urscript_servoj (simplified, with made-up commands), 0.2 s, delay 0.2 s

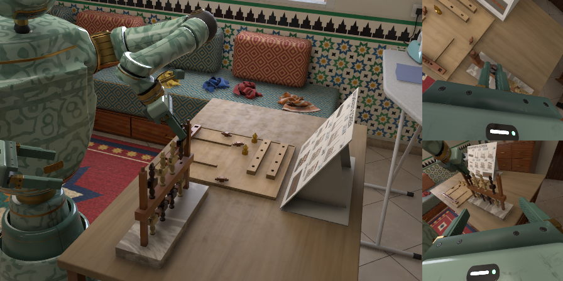R joints 89 76 -82 131 -69 27 -42, 462 -158 264, 36 88 -33, 93 -38 0, 110. L joints 124 39 -106 128 -146 128 90, 464 203 234, 37 44 -82, 76 -65 0, 13. Torso joints 280. Base. Camera 1219 -505 752, -60 66 -46, 72 69 6
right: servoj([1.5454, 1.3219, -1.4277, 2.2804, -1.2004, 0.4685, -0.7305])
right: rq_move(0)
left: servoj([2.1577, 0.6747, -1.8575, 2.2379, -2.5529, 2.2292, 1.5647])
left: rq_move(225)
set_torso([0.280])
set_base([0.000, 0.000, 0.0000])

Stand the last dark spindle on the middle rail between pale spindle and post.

right: servoj([1.5459, 1.3217, -1.4284, 2.2801, -1.2028, 0.4678, -0.7293])
left: servoj([2.1435, 0.6845, -1.8641, 2.2549, -2.5678, 2.2095, 1.5649])
left: rq_move(255)
